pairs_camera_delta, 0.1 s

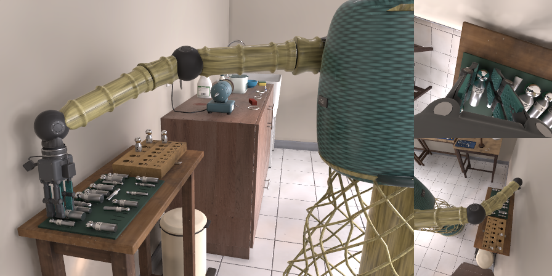R -408 195 941, 2 98 18, 24 -18 95, 30. Camera 510, 0 -95 -31

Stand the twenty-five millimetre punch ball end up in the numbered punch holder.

position x=+0 y=+2 z=+0 rotation rx=+0.0 ry=-0.1 rz=+0.0
